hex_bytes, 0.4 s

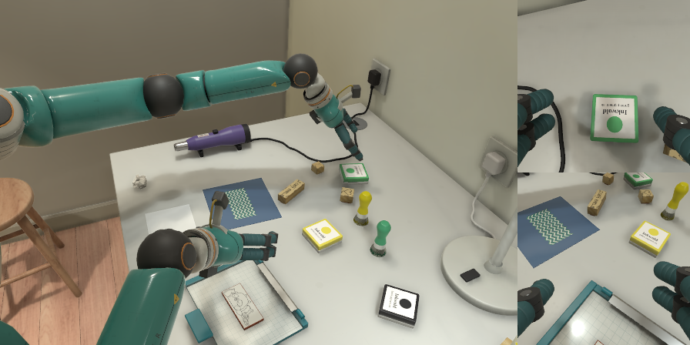R -30 544 517, 38 59 71, 91 -12 -39, 84, tips 0 -51 146, 12 50 147, -12 50 147. L 224 559 843, 59 80 6, 4 4 -100, 84, tips 0 51 146, 12 -50 147, -12 -50 147. Camera 658, 0 61 79, 100 1 0

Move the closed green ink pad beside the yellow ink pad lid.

7FE7FB80980C7FF81C5438008008008008008008008008007DD81F8458157C981560E8007BC804800838800800838800
